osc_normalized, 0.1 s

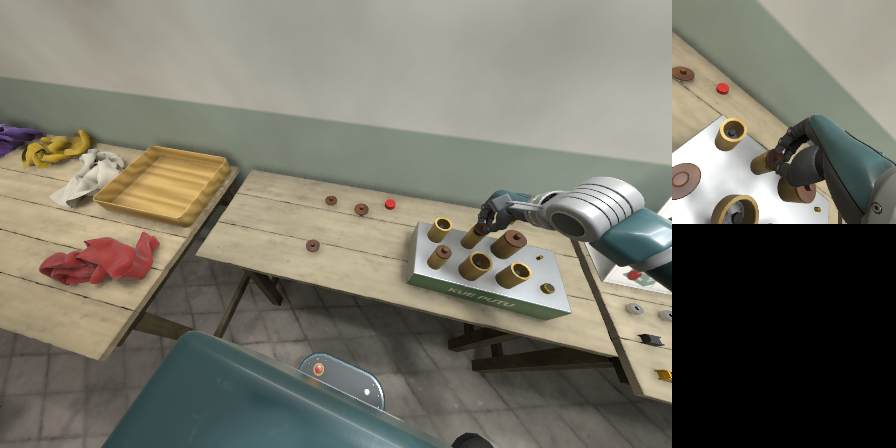R 534 -205 174, 0 0 -100, 98 21 0, 4, tips 15 37 124, 24 58 125, 6 54 125, -10 43 56, -22 41 51. Base. Camera 120 21 619, 53 21 -82, 36 -93 0

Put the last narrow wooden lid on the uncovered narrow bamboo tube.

[0.000, 0.002, -0.019, 0.000, 0.000, 0.000, 1.00, -0.005, -0.016, 0.006, 0.004, 0.016, 0.008, 0.000, 0.004, 0.006, 0.000, 0.000, 0.000, 0.000, 0.000, 0.000, 0.000, 0.000, 0.000]
